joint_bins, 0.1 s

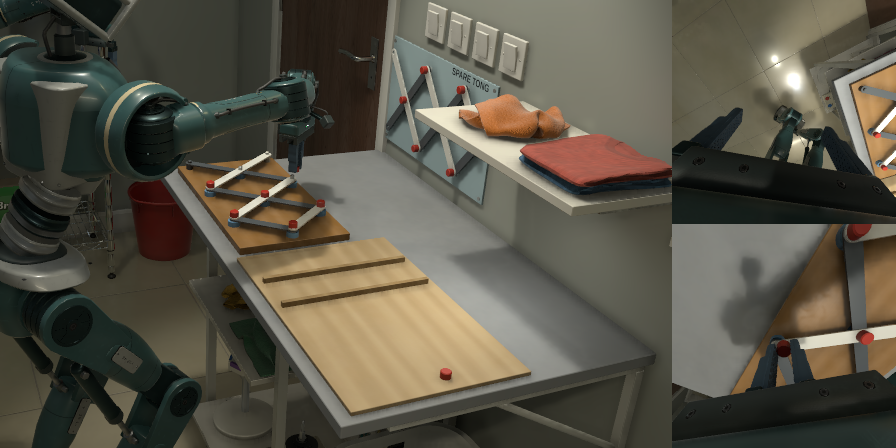R joints 94 12 -106 54 103 -81 111, 592 -95 80, -1 0 -100, -94 -34 1, 19. L joints 124 81 -97 120 -72 110 -113, 330 358 252, 0 0 -100, 42 -91 0, 110. Torso joints 321. Base. Camera -916 -1443 862, 71 57 -42, 65 -76 7

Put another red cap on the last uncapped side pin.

126 124 128 122 128 128 126 0 128 128 128 128 128 128 128 255 128 128 128 128
